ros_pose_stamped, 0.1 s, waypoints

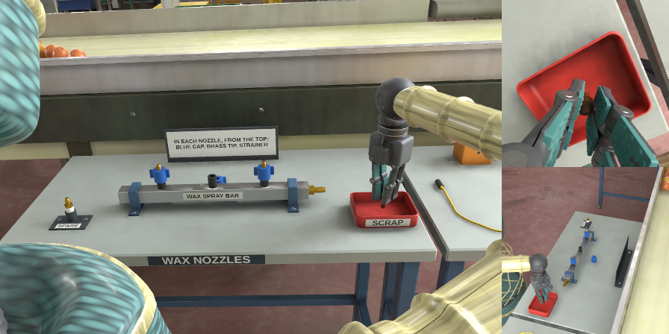R 799 -375 66, 0 2 -100, -57 -82 -1, 14. Camera -160 -287 623, 86 21 -46, 21 -98 -5
pose: {position: {x: 0.7990, y: -0.3753, z: 0.0659}, orientation: {x: -0.954, y: 0.299, z: 0.004, w: 0.008}}
gripper: {position: 0.0145}

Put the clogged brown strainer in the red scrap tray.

pose: {position: {x: 0.7993, y: -0.3745, z: 0.0482}, orientation: {x: -0.957, y: 0.291, z: 0.002, w: 0.010}}
gripper: {position: 0.0000}
